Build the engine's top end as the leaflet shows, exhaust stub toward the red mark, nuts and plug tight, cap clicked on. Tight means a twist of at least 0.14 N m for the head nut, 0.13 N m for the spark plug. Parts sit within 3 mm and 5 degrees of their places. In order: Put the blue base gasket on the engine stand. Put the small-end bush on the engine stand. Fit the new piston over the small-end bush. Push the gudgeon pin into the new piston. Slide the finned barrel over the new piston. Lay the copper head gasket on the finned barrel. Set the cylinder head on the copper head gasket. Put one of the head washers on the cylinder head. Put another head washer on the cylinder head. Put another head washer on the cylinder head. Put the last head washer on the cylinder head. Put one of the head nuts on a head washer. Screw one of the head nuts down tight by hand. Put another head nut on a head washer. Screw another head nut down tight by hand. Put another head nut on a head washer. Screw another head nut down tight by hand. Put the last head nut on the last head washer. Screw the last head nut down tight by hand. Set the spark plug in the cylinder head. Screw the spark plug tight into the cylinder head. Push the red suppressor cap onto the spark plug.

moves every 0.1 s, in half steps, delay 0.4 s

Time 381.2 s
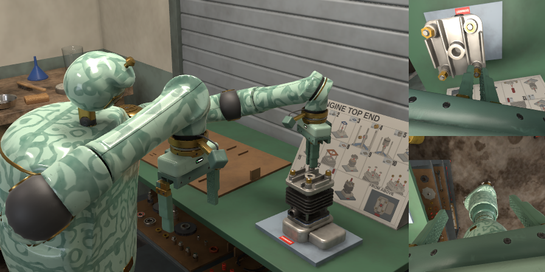C521 R490622462499600500434499425110e438589417 L569656584500600500496500600012e516625626

L504500501500572497500
L503500500500528500500
hold
hold
hold
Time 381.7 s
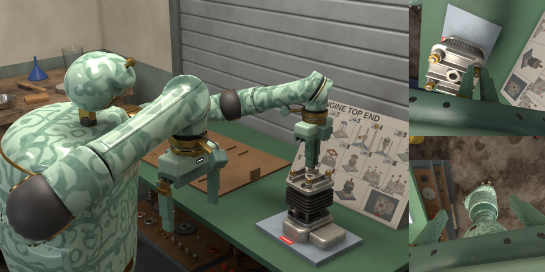C521 R490622462499600500434499425110e438589417 L569656584500600500584500555012e516625626

L500500500500500500500
hold
hold
hold
L500500500500500500500
hold
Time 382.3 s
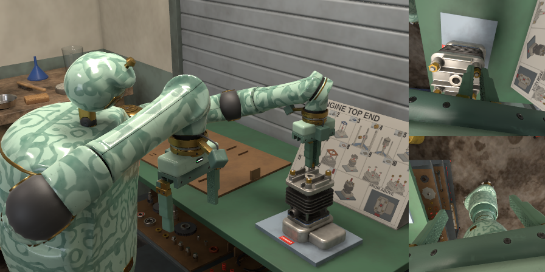C521 R490622462499600500434499425110e438589417 L569656584500600500587500549012e516625626

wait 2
L500500500500490500510
L501500501500448500500
L503500500500404500500
L501498499500382500500
L499498499501378499500
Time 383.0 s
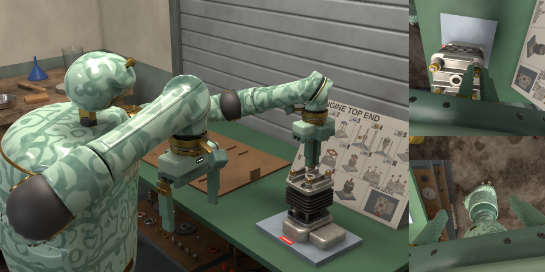C521 R490622462499600500434499425110e438589417 L569656584500600500586500550012e516625626

L497498500500380500500
L499498501500378500500
L499498501500380500500
L500498500500378500500
L499498499500380500500
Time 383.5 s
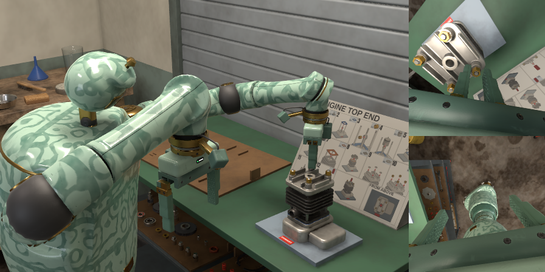C521 R490622462499600500434499425110e438589417 L569656584500600501506499600022e515618628

L499498499500378500500
L497498500500378500500
L499498501500380500500
L499498501500378500500
L500498500499380501500
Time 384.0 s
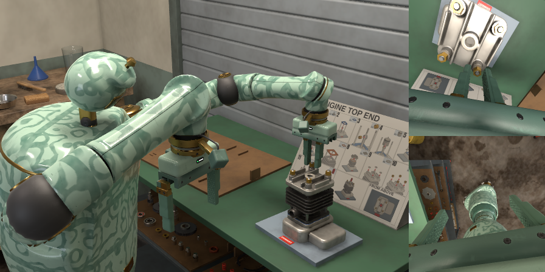C521 R490622462499600499434499425110e438589417 L570656584500600501414500551022e513612628

L500498500499378501500e490464493
L499498501500380500500
L499498501500380500500
L497498500500380500500e496484496
L500498500500380500500e499496499
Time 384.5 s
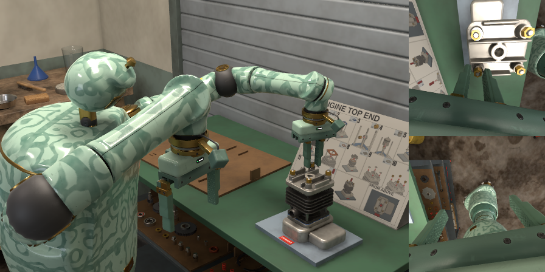C521 R490622462499600499434499425110e438589417 L570656584500600500415500448022e512605627

L500500500500378500500e500502500
L499500501500380500500e500500500
L499498501500378500500e500500500
L499496499500378500500e500502500
L499498499500388500500
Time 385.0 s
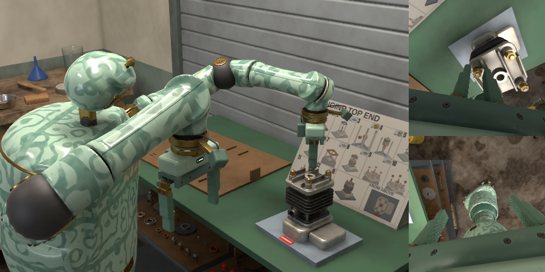C521 R490622462499600499434499425110e438589417 L570656584500600500506500400022e511601626

L500500500500428500500
hold
hold
hold
L497498500499548499478
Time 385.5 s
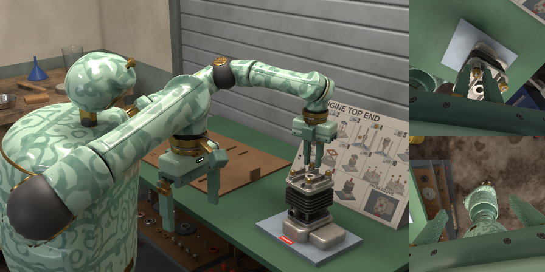C521 R490622462499600500434499425110e438589417 L570656584500600501587500450022e511600625

L497498500499596499500
L499500501500620500500
L500500500500622500500
L499500501500624500500
L499500501500620500500
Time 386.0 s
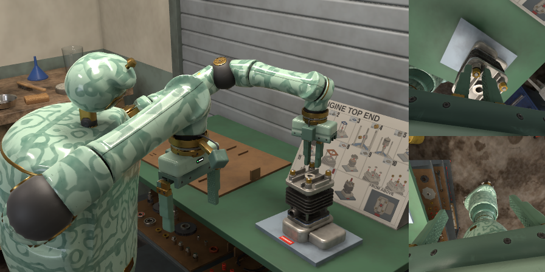C521 R490622462499600500434499425110e438589417 L569656584501600500558500418013e511602627

L500500503500620500500
L500500503500622500500
L500500503501622499500
L500500503501620499500
L500500503499622499500
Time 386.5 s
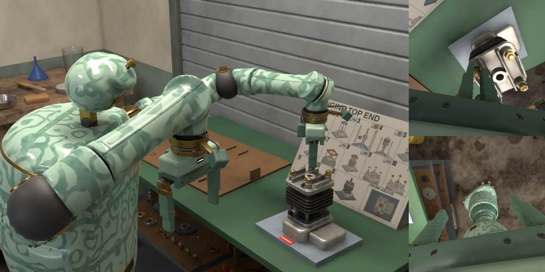C521 R490622462499600500434499425110e438589417 L569656584500600500464500407012e513610628

L501500504499622499500
L501500504501622499500
L501500504501620499500
L501500504500620497500
L501500504500622497500
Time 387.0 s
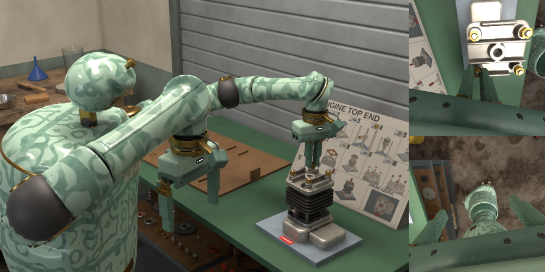C521 R490622462499600500434499425110e438589417 L569656583500600500401500490012e515617628

L501500504500622497500
L501500504500622497500e504520493
L503500503500620497500e501510496
L503500503500620497500e500500500
L503500503500622497500e501500501
